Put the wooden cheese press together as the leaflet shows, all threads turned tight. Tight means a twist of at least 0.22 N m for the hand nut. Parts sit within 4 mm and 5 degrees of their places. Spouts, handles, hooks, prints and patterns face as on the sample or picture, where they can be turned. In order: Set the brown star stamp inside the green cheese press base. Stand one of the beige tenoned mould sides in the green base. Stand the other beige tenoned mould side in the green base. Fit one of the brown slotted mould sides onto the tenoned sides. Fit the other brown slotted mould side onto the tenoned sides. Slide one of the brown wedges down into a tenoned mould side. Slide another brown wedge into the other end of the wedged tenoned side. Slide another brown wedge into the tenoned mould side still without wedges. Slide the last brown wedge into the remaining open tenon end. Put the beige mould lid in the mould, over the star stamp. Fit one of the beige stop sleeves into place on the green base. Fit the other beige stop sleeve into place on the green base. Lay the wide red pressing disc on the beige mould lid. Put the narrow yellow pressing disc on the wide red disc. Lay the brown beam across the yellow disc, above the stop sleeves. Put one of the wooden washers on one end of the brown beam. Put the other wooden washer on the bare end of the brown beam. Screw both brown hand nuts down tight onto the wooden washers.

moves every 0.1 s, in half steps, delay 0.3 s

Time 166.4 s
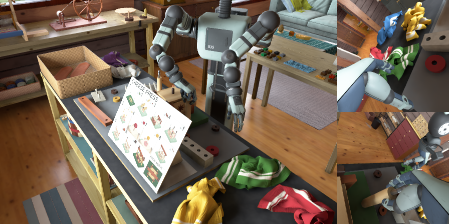C533 R524663525505600502588497453020t510523604i520555606m505555605r492536547e509581588 L565668487500600501479499598076t512505605i520416605m505416605r492466556e606578545

R499452504t501493500i500508499m500507499r500499502 L455550481
R501432504t502490500i500513499m500511499r500499504 L480552494
R503424503498502500500t502489500i499513499m500513499r500499504 L496548501
R499426504498506502500t501488500i499511500m500511500r500499505 L502530502498502500500
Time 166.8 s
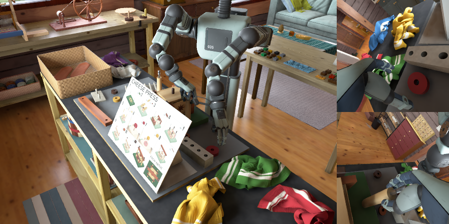C533 R523658525505600503588497453027t510519604i521558605m505559605r492536547e509578589 L548680478500600501479499598076t512505605i520416605m505416605r492466556e585598546

R490434508500508502500t501489501i500509501m500509501r500499504
R471454519500508502500t500493501r500499504
R453474529498508502500t500497500i500503500
R433488541498512502500
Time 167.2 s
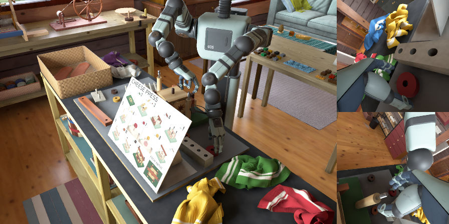C533 R523644525504600502586498450055t512506604i520573605m505573605r492534553e510571594 L547687478500600500480500598076t512505605i520416605m505416605r492466556e584604545

R419498551498516502500
R411510553498516502500
R408520547498516502500
R408528539499514504500
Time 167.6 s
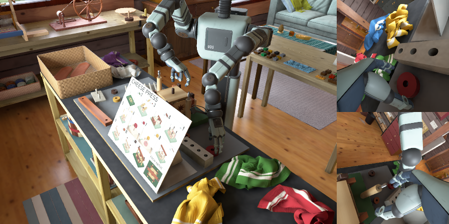C533 R510640533502600501582499442060t512503604i520576605m505576606r492534555e507565600 L547687478500600500480500598076t512505605i520416605m505416605r492466556e584604545

R409538533501512504500
R410546528500506502500
R413552521
R418556516
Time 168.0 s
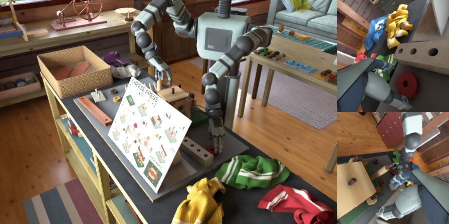C533 R490646541500600500575500434060t512503604i520576605m505576606r492534555e499565604 L547687478500600500480500598076t512505605i520416605m505416605r492466556e584604545

R425556511
R443548509
R461534507
R482516504
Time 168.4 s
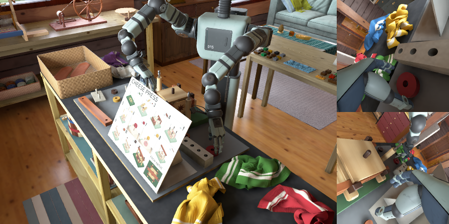C533 R472658545501600500575500434060t512503604i520576605m505576606r492534555e485576603 L547687478500600500480500598076t512505605i520416605m505416605r492466556e584604545

hold
hold
R504498501
hold
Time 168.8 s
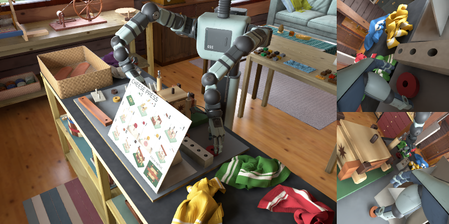C533 R466663545500600500575500434060t512503604i520576605m505576606r492534555e480581604 L547687478500600500480500598076t512505605i520416605m505416605r492466556e584604545

hold
R504498501
R506496499
hold
R504498501
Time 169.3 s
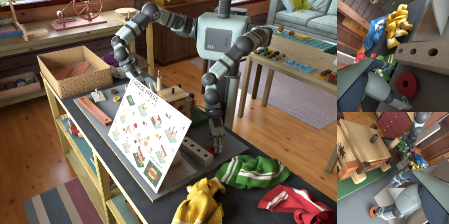C533 R467663545500600500575500434060t512503604i520576605m505576606r492534555e480581604 L547687478500600500480500598076t512505605i520416605m505416605r492466556e584604545

hold
hold
L500512500t500497500i500503500m500503500
L496526501498498500500t500495500i500505500m500505500
L497536503
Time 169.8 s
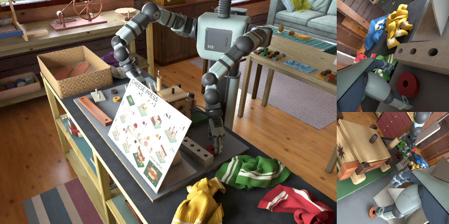C533 R467663545500600500575500434060t512503604i520576605m505576606r492534555e481581603 L547687478500600500480500598076t512505605i520416605m505416605r492466556e584604545

L500532502t500496500i500504500m500505500
L504520501t500496500i500504500m500505500
Lt500496500i500504500m500505500
Lt500496500i500504500m500505500
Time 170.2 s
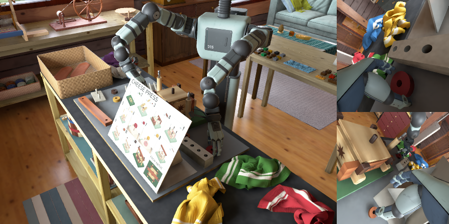C533 R467663545500600500575500434060t512503604i520576605m505576606r492534555e481581603 L546693478500600500479500598067t512501605i520421605m505421605r492466556e582608546

Lt500496500i500504500m500505500
Lt500496500i500504500m500505500
Lt500496500i500504500m500505500
Lt500496500i500505500m500505500
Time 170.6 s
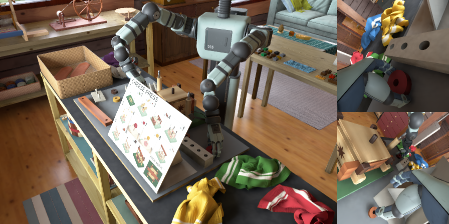C533 R467663545500600500575500434060t512503604i520576605m505576606r492534555e481581603 L546694478500600499479500598057t512496605i519426605m505427605r492466556e582611546

L505498503t500496500m500505500
Lt500498500i500501500m500501500
Lt501492500i500502500m500503499r500500498
Lt501486499i500505500m500505499
Lt501485499i500506500m500506499r500500497
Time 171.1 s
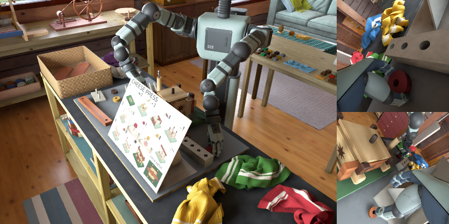C533 R467663545500600500575500434060t512503604i520576605m505576606r492534555e481581603 L546694478500600499479500598049t512494605i520430605m505432606r492466556e582611546

R494504511500502500500 Lt500485498i500508499m500508498
R476516532500506500500 Li499508499r500500498
R456528553500510500500 Lm500509498r500500498
R439538569500516500500 Lt501485499r500500498
R431542577500520500500 L503482503
R428544580500522500500 L503458503m500508499r500500498
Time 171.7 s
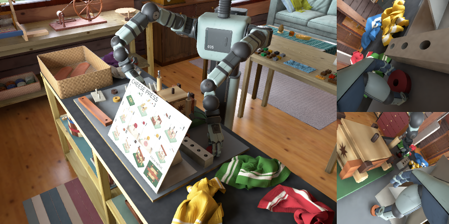C533 R465664547500600500574500432060t512503604i520576605m505576606r492534555e479581604 L546694478500600500479500598047t513492604i520431605m505432605r492466552e582610546

R429544577500524500500 L502438502
R431544579500524502500 L503430503
R431544579500524502500 L498424511502504502500r500499498
R431542577500520500500 L490420521502510502500
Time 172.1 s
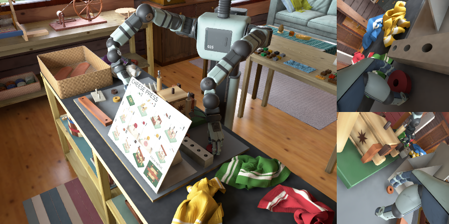C533 R449674564501600500562499422060t512503604i520576605m505576606r492534555e470586613 L546689478500600499479501598047t513492605i520431605m505433605r492466550e583605546

R438538569500516500500 L480418537500518500500
R451530558500512502500 L469418554500526500500e522428516
R469518538500508502500 L463420566500534500500t500484498r500499499e527428519
L466422569502538502500
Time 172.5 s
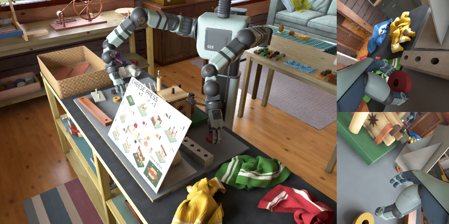C533 R434683580501600500549499413060t512503604i520576605m505576606r492534555e461594623 L544673480499600500484500599047t513492605i520431605m505433605r492465548e586591548

L467424573502542502500
L466428575500546500500
L462432580500548500500
R502498502 L462436586500550500500
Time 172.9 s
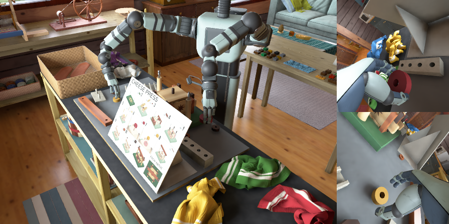C533 R428687587500600500545500411060t512503604i520576605m505576606r492534555e459597626 L538659492500600500505500600047t513492605i520431605m505433605r492464547e591578551

L462444588502550500500
L461452591502550500500
L457468593500548502500
L454486596500548502500
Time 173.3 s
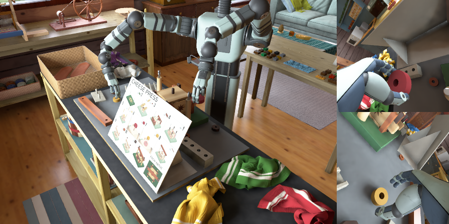C533 R428687586500600500545500411060t512503604i520576605m505576606r492534555e459597626 L529643511500600499543501590047t512492605i520431605m505433605r492464547e599563559

L451508595500546500500e488504503
L453532592500542500500
L453552584500538500500
L457560573500534502500
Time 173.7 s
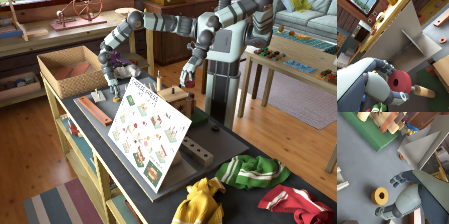C533 R428687586500600500545500411060t512503604i520576605m505576606r492534555e459597626 L521638528500600500568500573047t512492605i520431605m505433605r492464547e601560562

L463558564502528502500
L470550550502520500500
L481532533500512500500
hold
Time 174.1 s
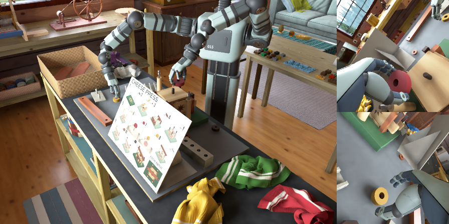C533 R428687586500600500545500411060t512503604i520576605m505576606r492534555e459597626 L510649548500600500588500548047t512492605i520431605m505433605r492464547e593565561

hold
hold
hold
hold
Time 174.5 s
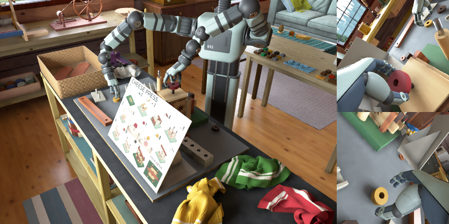C533 R428687586500600500545500411060t512503604i520576605m505576606r492534555e459596626 L506655553500600500591500541047t512492605i520431605m505433605r492464547e589567561

L502500502
L502500500
hold
L502498500
hold
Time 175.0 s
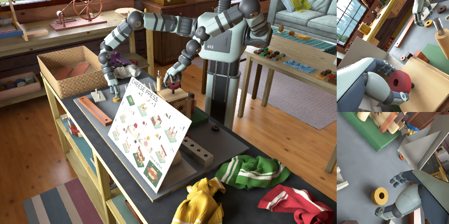C533 R428687586500600500545500411060t512503604i520576605m505576606r492534555e459597626 L506655553500600501591500542047t512492605i520431605m505433605r492464547e589567561

hold
L502506510496500501500
L502516516492500502500
L501520514
L501520506
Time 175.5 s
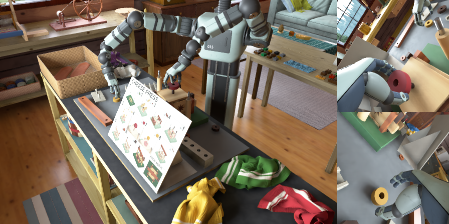C533 R428687586500600500545500411060t512503604i520576605m505576606r492534555e459596626 L506655553500600500591500542047t512492605i520431605m505433605r492464547e588567561

hold
L504504499
hold
hold
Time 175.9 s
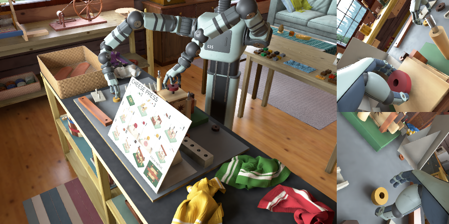C533 R428687586500600500545500411060t512503604i520576605m505576606r492534555e459596626 L506659555499600497591502542047t512492605i520431605m505433605r492464547e586568562

hold
hold
L502512502
L502524502
L502526502
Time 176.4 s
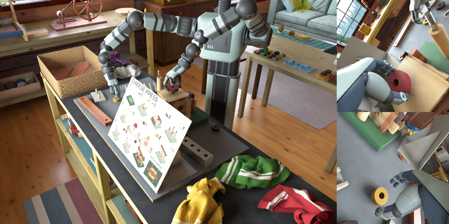C533 R428687586500600500545500411060t512503604i520576605m505576606r492534555e459596626 L506659555499600497591502542047t512492605i520431605m505433605r492464547e586569562

L502520502
L504512501
L504504501
hold
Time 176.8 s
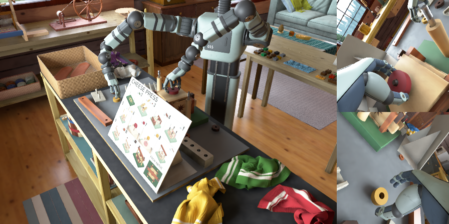C533 R428687586500600500545500411060t512503604i520576605m505576606r492534555e459596626 L506664555499600497591502542047t512492605i520431605m505433605r492464547e584571561

hold
R504512499500498500500t500503500i500497500m500498500
R503526497t500506500i500494500m500495500
R502534498i500494500 Lt502485499i498507500m501508498
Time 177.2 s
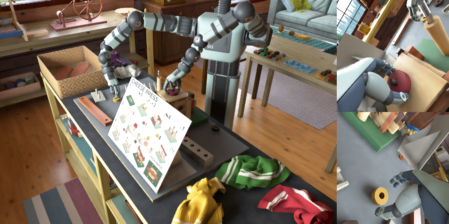C533 R428687586500600500545500411060t512503604i520576605m505576606r492534555e459596626 L506665555499600497591502542047t512491604i520431605m505432606r492464547e584572560

R502532500t500505500i500494500m500495500
R502520502t500505500i500495500m500495500
Rt500505500i500495500m500495500
Rt500504500i500495500m500495500
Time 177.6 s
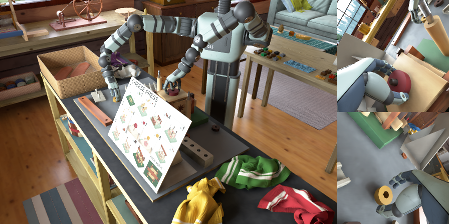C533 R428694586500600500546500411049t512508604i520570605m505571606r492534555e458602626 L506665555499600497591502542047t513492605i519431606m505433605r492464547e584572560

Rt500504500i500495500m500494500
Rt500504500i500495500m500494500
Rt500504500i500495500m500494500
Rt500499500i500501500m500494500 L502500502t500492499i500504499m500504499
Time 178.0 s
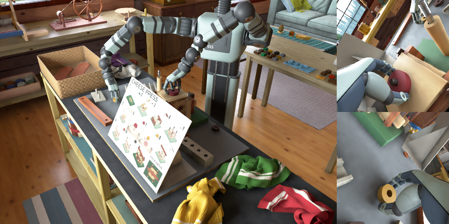C533 R428695586500600500546500411040t513513604i520564605m505566606r492534555e457603626 L506665555499600497591502542047t513492605i519431606m505433605r492464547e584572560

Rt500501500i500499500m500499499 Lt500499500i500500501m500501500
Rt501507499i500497500m500498499 Lt500501500i500499500m500499500
Rt501512498i499494499m500496498r500500497 L502498502
Rt501510498 Lt500501500i500499500m500499500
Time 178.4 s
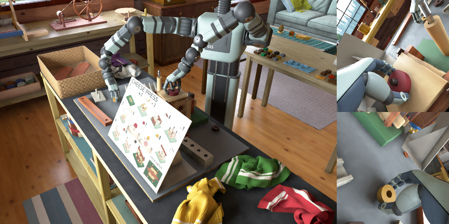C533 R428695586500600500546500411035t512513605i520562605m505559606r492534555e457603626 L506665555499600497591502542048t513492604i520431605m505432605r492464547e584572560

Rt500510499i499493499m500494499 Lm500499500
R504484501r500500498 L502484502t500505500i500495500m500494500
R504458501r500500498 L502460502t500507500i500492500m500490500r500501504
R514434499498496500500t501511498r500500498 L506444499t500506500i500494500m500492500
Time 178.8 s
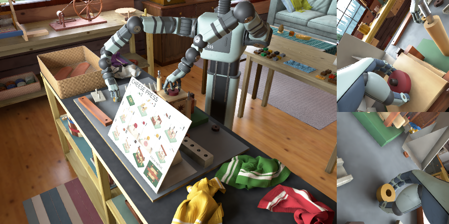C533 R428695586500600500546500411031t513516604i520561605m505559605r492534553e457603626 L506665555499600497591502542051t513494604i520429606m505431605r492464547e584572561

R532424495500492500500t501512498r500500498 L510444498t500503500r500501504
R554422486500488500500r500500498 L519450485500502500500r500501505
R573424478500486500500m500495498r500500498 L535456464500504500500i500499499
R584426473500482500500t501513497i499493498r500501498 L551460442502506500500r500501504
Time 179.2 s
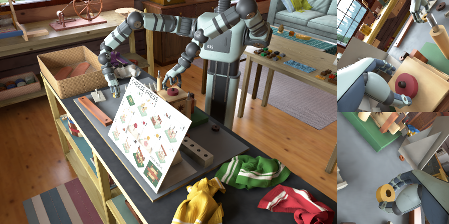C533 R429685586500600499547499412031t512516605i520560606m505558605r492534550e459597626 L506657555499600497591502542065t513500605i520422606m505422605r492465550e587568562

R590428470502480500500t501514497m500494498 L562462427502508500500e574496465
R593432467502478500500t501515497i499492498 L565470416500510500500
R595436467500476500500r500501499 L560484409500512500500
R593440467500474500500t501514497 L547508408502512500500
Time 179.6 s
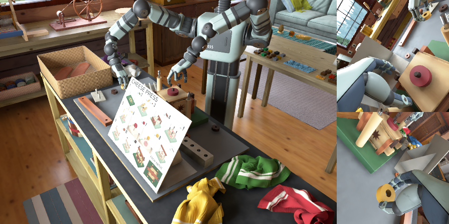C533 R446668580500600500558500419031t512516604i520560605m505558605r492535548e472577618 L515647544500600498593501538066t513501605i520421605m505422605r492466555e600563558

R595444465500474500500 L535536410502512500500
R596448462500476498500 L521562420500512500500
R598452460500476498500e556466492 L509580428500510500500
R602460459500476500500e556472492 L499592439500510500500
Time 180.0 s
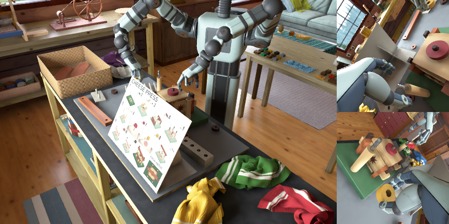C533 R463657573500600500570500429030t512516604i520560605m505558605r492536547e482568613 L524647526500600499595501531066t513501605i520421605m505422605r492466556e609566553

R605472458500478500500e558482483 L493598448500510500500
R605490458500480500500e557496471 L490602457
R602512459500482500500 L488602466498504500500
R589530466500486500500 L490592475
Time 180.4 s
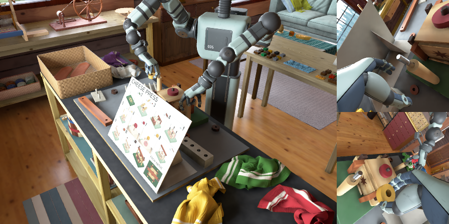C533 R486648563500600500582500443030t512516604i520560605m505558605r492536547e499560610 L524666511500600500598500522066t513501605i520421605m505422605r492466556e605583543

R569536477500492498500 L493574489
R544526486500496498500 L498550498
R520512496 L498520502
hold
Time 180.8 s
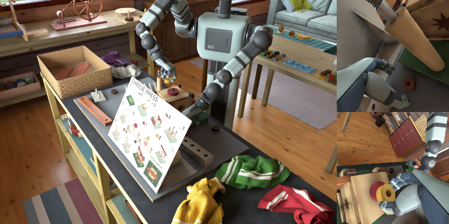C533 R503652556500600500588501452030t512516604i520560605m505558605r492536547e507561604 L522684505500600500598500520066t513501605i520421605m505422605r492466556e600596540

L501498504
hold
hold
hold
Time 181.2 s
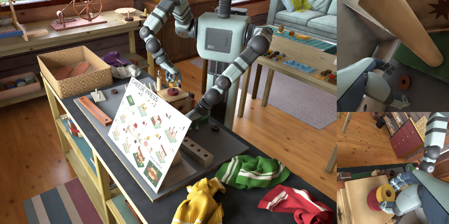C533 R507654555500600500588500453030t512516604i520560605m505558605r492536547e510562602 L521689505499600500598501521066t513501605i520421605m505422605r492466556e598601539

R498498502
hold
hold
hold
R503508493
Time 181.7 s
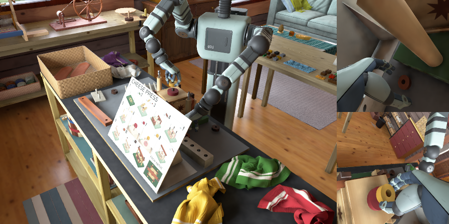C533 R506654554500600500588500453030t512516604i520560605m505558605r492536547e509562602 L521689505499600500598501521066t513501605i520421605m505422605r492466556e598601539

R503516485498500498500
R501518487
R499516496
R500514502
R503514503
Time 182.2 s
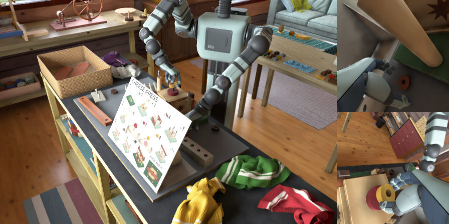C533 R506656552501600499588499453030t512516604i520560605m505558605r492536547e508565600 L521689505499600500598501521066t513501605i520421605m505422605r492466556e598601539

hold
hold
R500500502
hold
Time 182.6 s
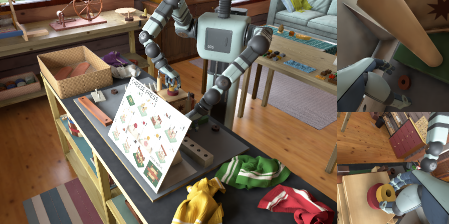C533 R506660552501600499588499453030t512516604i520560605m505558605r492536547e508566599 L521689505499600500598501521066t513501605i520421605m505422605r492466556e598601539

hold
hold
hold
R503498503
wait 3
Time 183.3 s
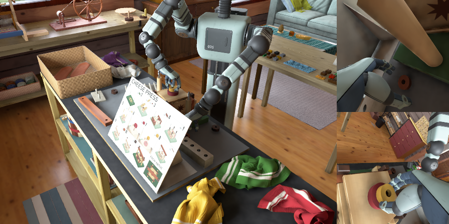C533 R506660552501600499588499453030t512516604i520560605m505558605r492536547e508566599 L521689505499600500598501521066t513501605i520421605m505422605r492466556e598601539

R500504502
R500510502
hold
R500504502
hold
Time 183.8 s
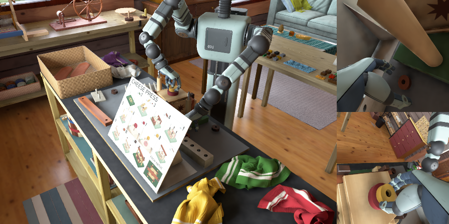C533 R506661552501600499588499453030t512516604i520560605m505558605r492536547e508567598 L521689505499600500598501521066t513501605i520421605m505422605r492466556e598601539

hold
R500500502t500511498i500494499m500496499 L500478502500496498500t500499500i500503500m500502500
Rt500504500i500498500m500499500 L500460502500490500500t500495500i500506500m500505500
Rt500499500i500501500m500501500 L500466502500484500500
R503500503 L502490502500480500500t500495500m500504500
